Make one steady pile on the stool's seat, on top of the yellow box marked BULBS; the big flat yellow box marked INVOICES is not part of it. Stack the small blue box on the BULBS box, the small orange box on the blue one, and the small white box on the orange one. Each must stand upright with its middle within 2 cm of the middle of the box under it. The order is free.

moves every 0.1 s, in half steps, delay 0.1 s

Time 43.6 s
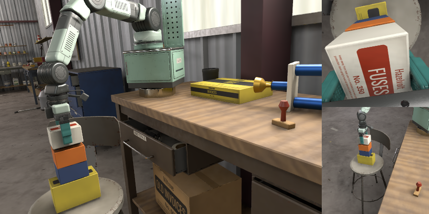C513 R412570449500600500553500415082e437448494

R500510500
R500508500
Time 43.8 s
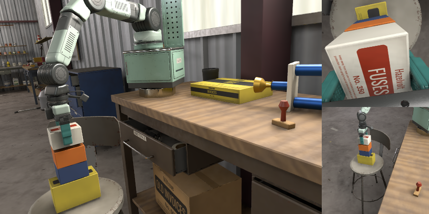C513 R412571449500600500553500415082e437449494

R500508500
R500506500
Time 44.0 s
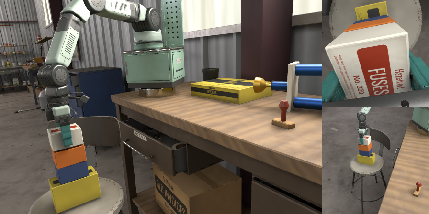C513 R412572450500600500553500415082e437450494

R500506500
R500506500
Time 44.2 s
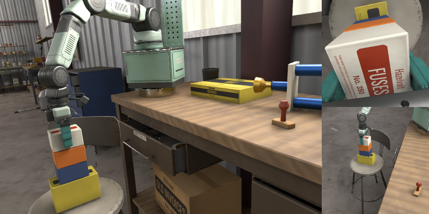C513 R412573449500600500553500415082e437450494

R500498500
hold
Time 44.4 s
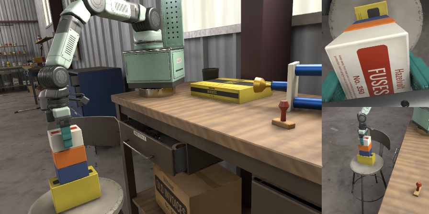C513 R412573449500600500553500415082e437450494

hold
hold
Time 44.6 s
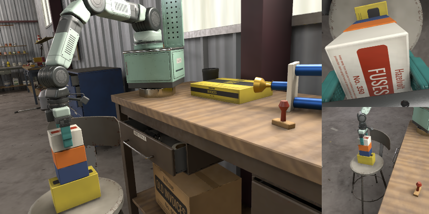C513 R412573450500600500553500415082e437450494

hold
hold
R501500498500500500512
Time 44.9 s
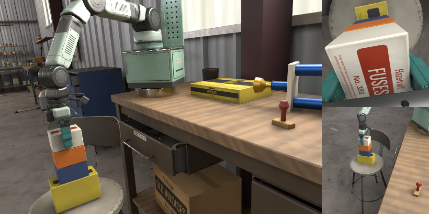C513 R412573449500600500553500415082e437450494

hold
hold
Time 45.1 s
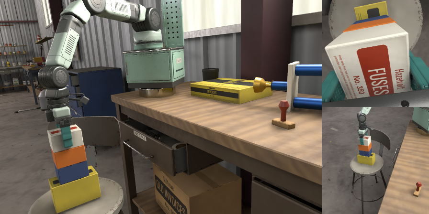C513 R412573449500600500553500415094e437450494

hold
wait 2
R500478500
